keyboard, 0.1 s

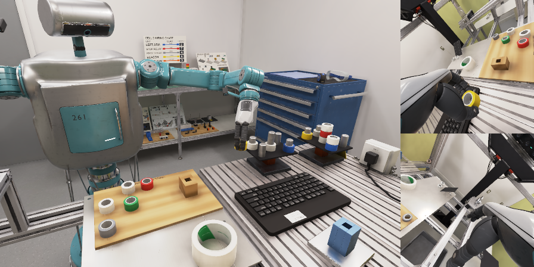R -436 113 399, 0 100 0, 43 0 -90, 96, tips 15 -12 123, 21 106 124, 4 106 125. L 131 311 674, 0 100 0, 21 0 98, 34, tips 15 -23 124, 24 -71 125, 7 -72 125. Camera 453, 0 38 92, 100 0 0

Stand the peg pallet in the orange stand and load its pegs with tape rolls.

L> d21 r3 w11 x15
